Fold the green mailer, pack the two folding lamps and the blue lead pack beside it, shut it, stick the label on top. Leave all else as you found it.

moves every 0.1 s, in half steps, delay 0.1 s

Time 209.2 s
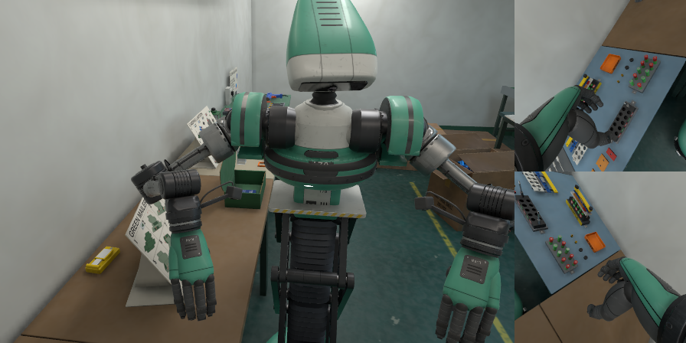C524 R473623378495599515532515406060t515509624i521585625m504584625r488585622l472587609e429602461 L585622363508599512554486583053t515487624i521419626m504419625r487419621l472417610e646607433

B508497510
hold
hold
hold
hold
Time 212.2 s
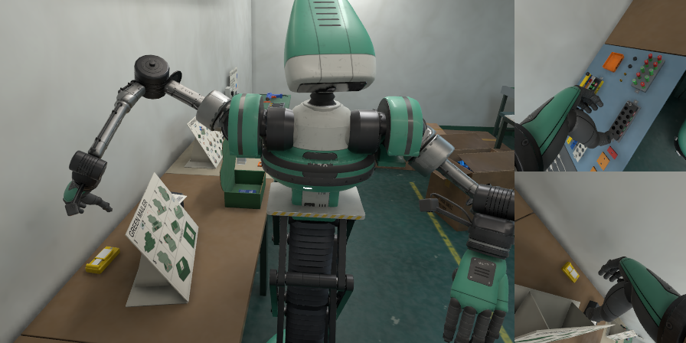C524 R383624468517583554402508519071t515503624i521589625m504589625r488590622l473590609e426538506 L586622362507599512553486584053t515487624i521419626m504419625r487419621l472417610e646607433

R469534591502504501500
R469536591502504501500
R469534591502504501500
R470534590500504503500
R469534588500504503500
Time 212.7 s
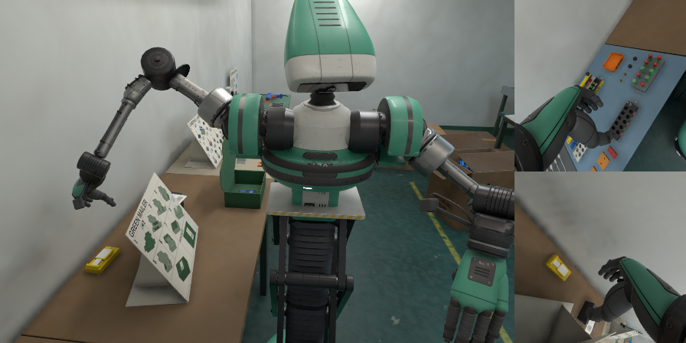C524 R375633492519582554403507523071t515503624i521589625m504589625r488590622l473590609e430534511 L586622362507599512553486584053t515487624i521419626m504419625r487419621l472417610e646607433

R471540582500504503500
R473546571497504503500
R477562543495502503500
R483578517489500504500
R486588504488498505500
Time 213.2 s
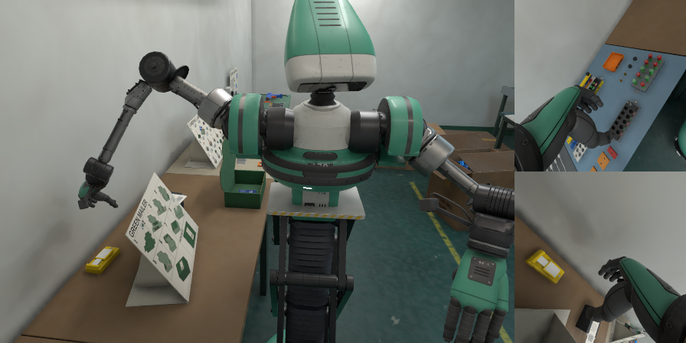C524 R369648507518585550403506525071t515503624i521589625m504589625r488590622l473590609e427539511 L586621362507599512553486584053t515487624i521419626m504419625r487419621l472417610e646607433

R486588501486498504500
R485588503486500504500
R486582504486500504500
R493552502
hold
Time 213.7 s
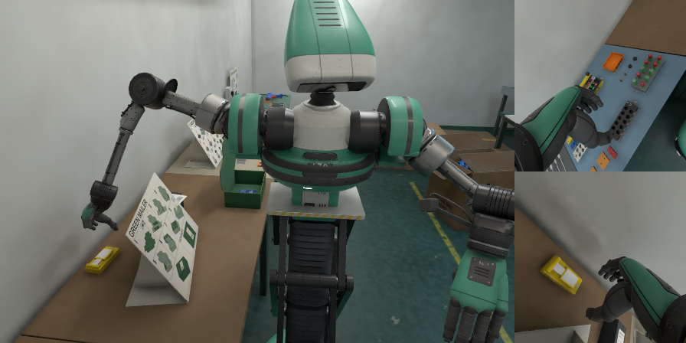C524 R365669508516590540403506524071t515503624i521589625m504589625r488590622l473590609e421551507 L586622362507599512553486584053t515487624i521419626m504419625r487419621l472417610e646607433

R501500498499500502500
hold
hold
R493520496497498503500t500504500i500497500m500497500r500498500l500499500
R485540493495498503500t500506501m500499500r500497500
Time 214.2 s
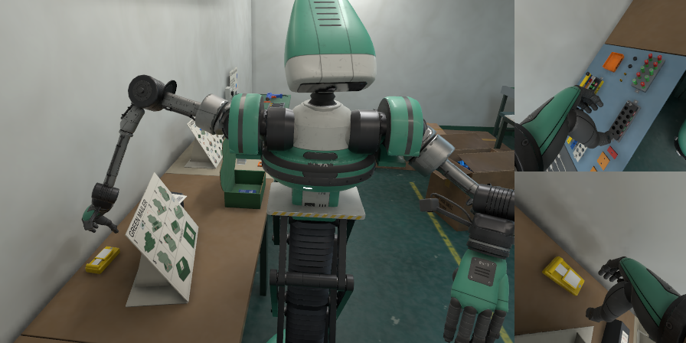C524 R365670507514591540403505523070t515504624i521589625m504589626r488589622l473589609e420552507 L586622362507599512553486584053t515487624i521419626m504419625r487419621l472417610e646607433

R482552490493498502500t500503500m500498500r500498500
R482550490493498502500
R484550492495498503500l499502499
R487546494495498503500
R490544497
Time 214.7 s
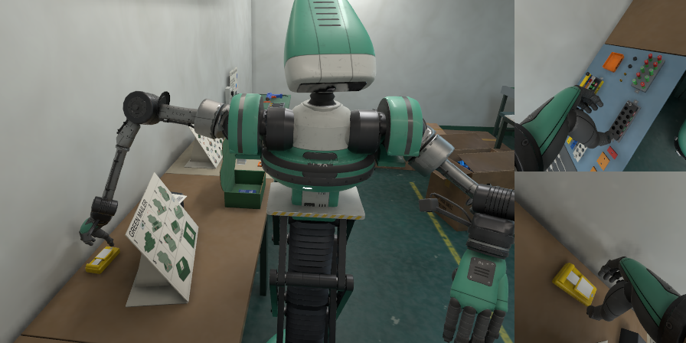C524 R361683505512593535402505521065t515507624i521587625m504587626r488587622l474584611e417563502 L586622362507599512553486584053t515487624i521419626m504419625r487419621l472417610e646607433

R492540501l499505499
R494538501
R496536502l499503499
R497532500l499503499
R498528499
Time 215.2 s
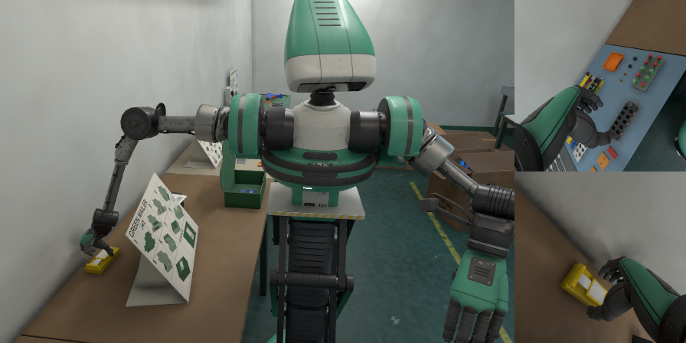C524 R359693505512593534402505521065t515507624i521587625m504587626r488587622l473586610e415572497 L586622362507599512553486584053t515487624i521419626m504419625r487419621l472417610e646607433

R500526500
R502526501
R500516500
hold
hold
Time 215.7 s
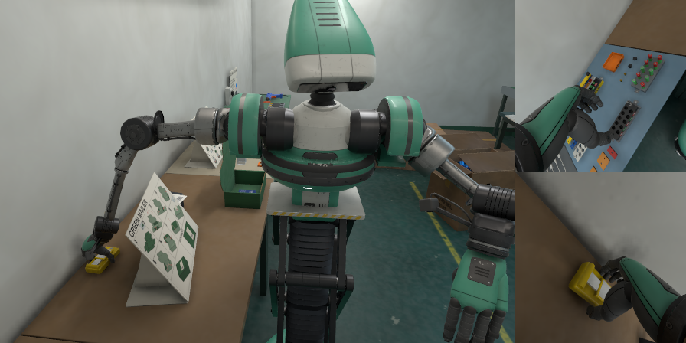C524 R359698505512593534402504521065t515507624i521587625m504587626r488587622l473588610e415577495 L586622362507599512553486584053t515487624i521419626m504419625r487419621l472417610e646607433

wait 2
Rt500503500i500496500m500497500r500498500l500501500
R499500502t500506500i500494500m500495500r500495500l500498500
R500500503i500494500m500495500
Rt500505500i500494500m500495500r500495500l500498499
Rt500499500i500500501m500495500r500495500l500497499
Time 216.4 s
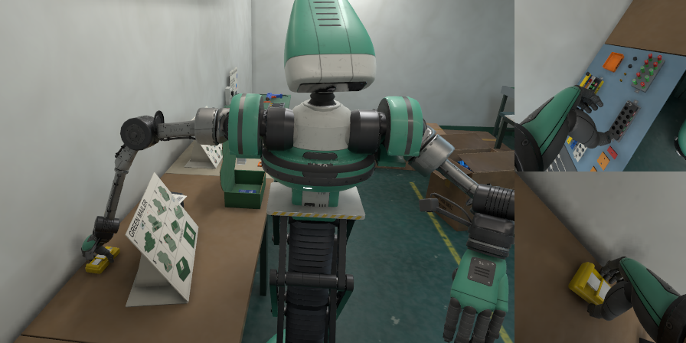C524 R359698505512593534402504521056t515511624i521581625m504582626r488582622l473585610e415577495 L586622362507599512553486584053t515487624i521419626m504419625r487419621l472417610e646607433

R500500500t500504500i500498500m500499499r500494500l500495500
Rt501517498i500493499m500497499l499494500
Rt502528495i500487498m500495498
Rt502531494i500486498m500493499r500496499l500498500
Rt502531494i499484498m500491499
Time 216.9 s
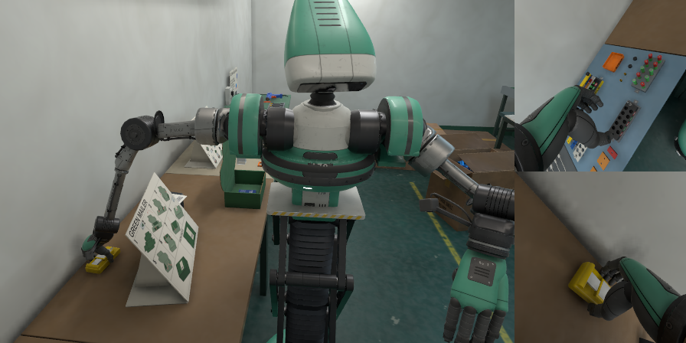C524 R359698505512593534402504521053t516513624i521580625m504581625r488580622l472578609e415577495 L586622362507599512553486584053t515487624i521419626m504419625r487419621l472417610e646607433

R500500503t501530494l500498500
Ri500483498
hold
hold
R502486501
R502470501
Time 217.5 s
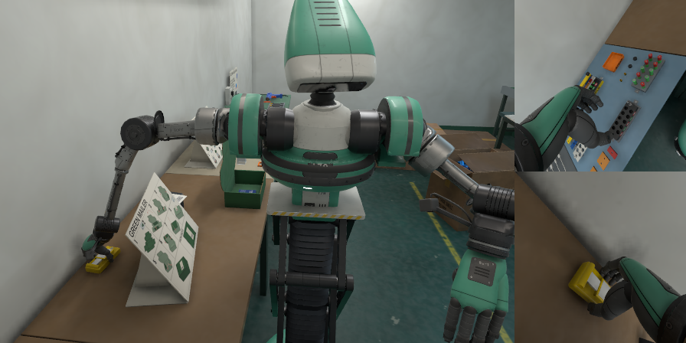C524 R359698506512593534402504521052t516513624i521580625m504580625r487579622l472576609e415576495 L586622362507599512553486584053t515487624i521419626m504419625r487419621l472417610e646607433

R502458501
R504452498
R506444499
R508440499
R515434504504502498500e513444534
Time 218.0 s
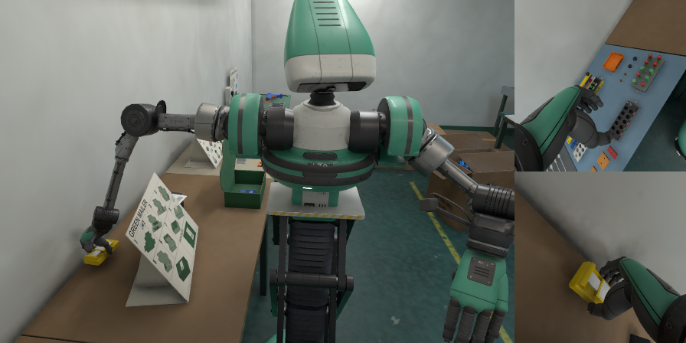C524 R360686506511593534402504521052t516513624i521581626m504581626r488578621l472576609e416564501 L586622362507599512553486584053t515487624i521419626m504419625r487419621l472417610e646607433

R521430507508502496500e516444534
R522428511508504496500e519444531
R522432511508502496500t500530494i499483497m501491498e518450525
R515456507505502497500
hold
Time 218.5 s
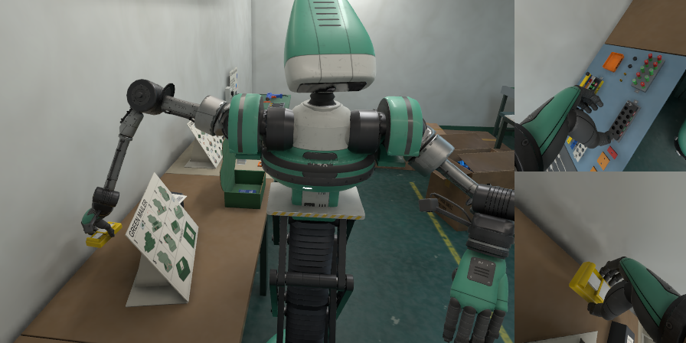C524 R365669508514591540403505523052t515513624i521581625m504581626r488578621l472576609e421551508 L586621362507599512553486584053t515487624i521419626m504419625r487419621l472417610e646607433

R500500500501500498500
R498500499
hold
R503492500
R509460495506500499500
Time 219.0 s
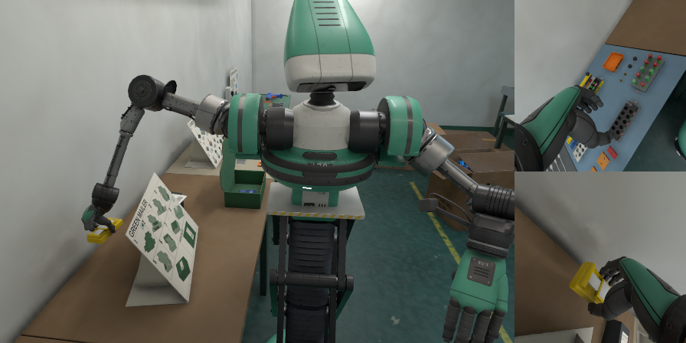C524 R365669508515590540403505523052t515513624i521580625m504581626r488578621l472576609e421551508 L586622362507599512553486584053t515487624i521419626m504419625r487419621l472417610e646607433

R516424487513498500500
R517404483516496500500
R520402482516496500500
R520404482516496500500
R519410477514496499500
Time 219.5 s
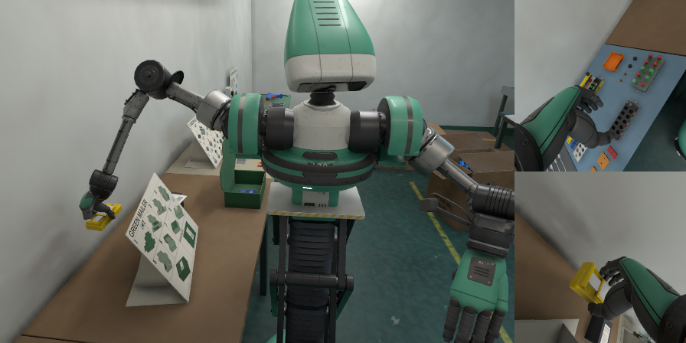C524 R369648504513585550402502522052t515513624i521581625m504581626r488578621l472576609e428538512 L586622362507599512553486584053t515487624i521419626m504419625r487419621l472417610e646607433

R519428448508492496500
R521450418501486496500
R522464398498480493500
R521466393496480492500
R521466393496480492500
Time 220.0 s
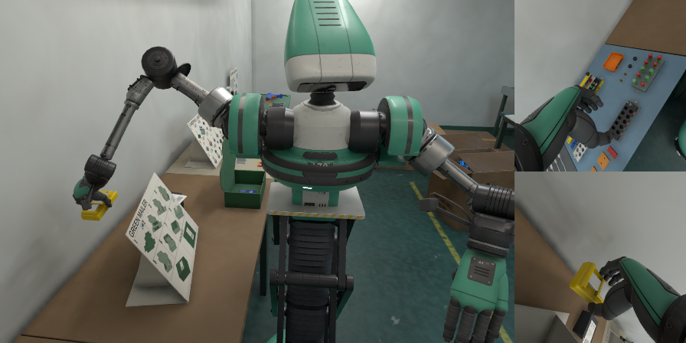C524 R374633486509583555401505510052t515513624i521581625m504581626r488578621l472576609e429534511 L586622362507599512553486584053t515487624i521419626m504419625r487419621l472417610e646607433

R523466394495480493500
R523466394495480493500
R523466394497480495500
R524468395497480495500
R529472399496478492500
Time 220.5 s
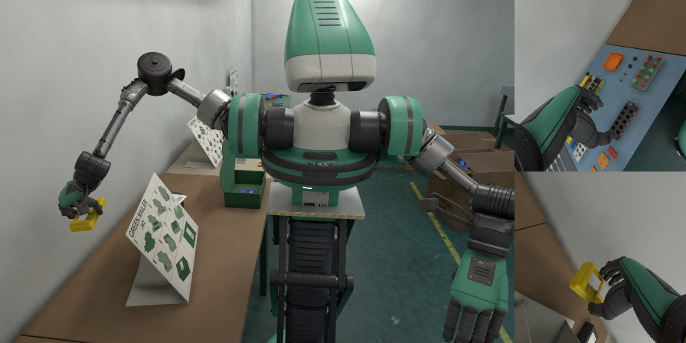C524 R380624458504584554401511492052t515513624i521581625m504581626r488578621l472576609e425540505 L586621362507599512553486584053t515487624i521419626m504419625r487419621l472417610e646607433

R551482407493470489500
R573494415493460486500
R586500421491454485500
R588500422491454485500
R589500420490456484500
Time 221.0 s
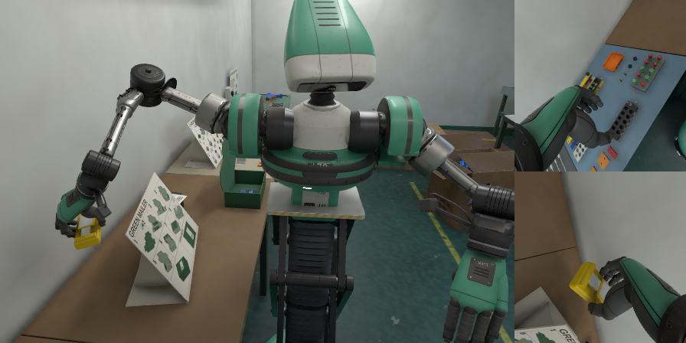C524 R395622435497587549411520460052t515513624i521581625m504581626r488578621l472576609e421546501 L586622362507599512553486584053t515487624i521419626m504419625r487419621l472417610e646607433

R587502419490454484500
R585502419491454485500
R585502419491454485500
R586502421491456485500
R588500422491456485500
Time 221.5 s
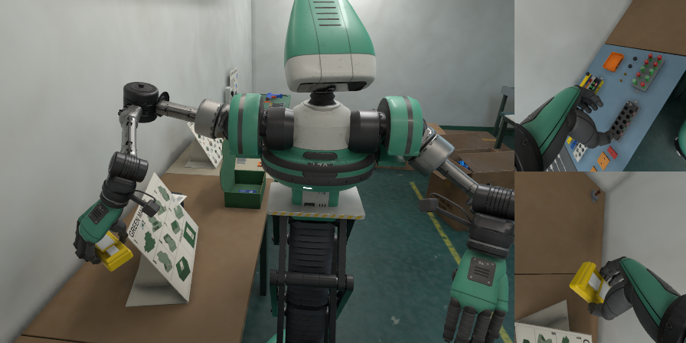C524 R417623413490591540437526426052t515513624i521581625m504581626r488578621l472576609e416561493 L586622362507599512553486584053t515487624i521419626m504419625r487419621l472417610e646607433

R586500421491456485500
R586500421490454484500
R585502422491454485500
R587500426491454485500
R592498439491456485500e525558435
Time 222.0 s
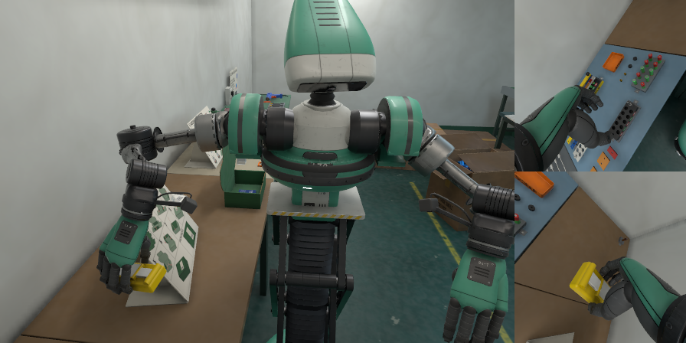C524 R439624392489595529476526406052t515513624i521581625m504581626r487578621l472576609e418589476 L586622362507599512553486584053t515487624i521419626m504419625r487419621l472417610e646607433

R596494452491456485500
R597494461491456485500
R597494464491456485500
R597494464491456485500
R590494466491458485500
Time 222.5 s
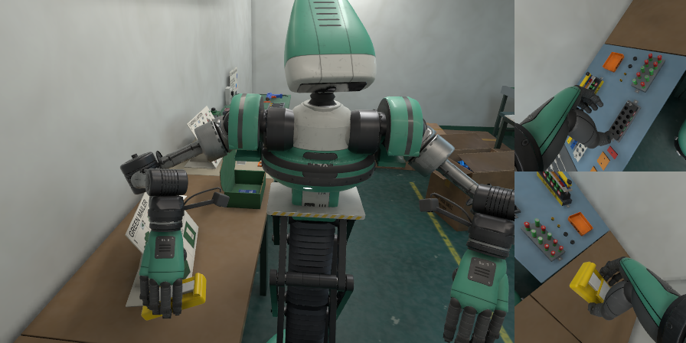C524 R464623379492598519517520404052t515513624i521581625m504581626r487578621l472576609e425599462 L586621362507599512553486584053t515487624i521419626m504419625r487419621l472417610e646607433

R558496477495474491500m499490497r501498500
R522498492
R502498501498500499500
hold
hold
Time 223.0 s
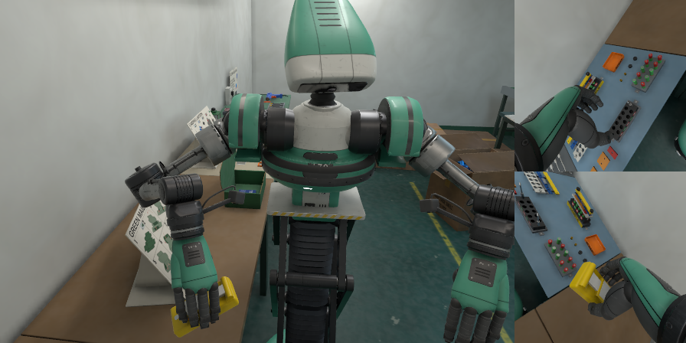C524 R474622375495599514533515407052t515513624i521581625m503581625r488578621l472576609e428601458 L586622362507599512553486584053t515487624i521419626m504419625r487419621l472417610e646607433

B497501496
B493502488
B487503479
R501496506 B482504471
B477505462
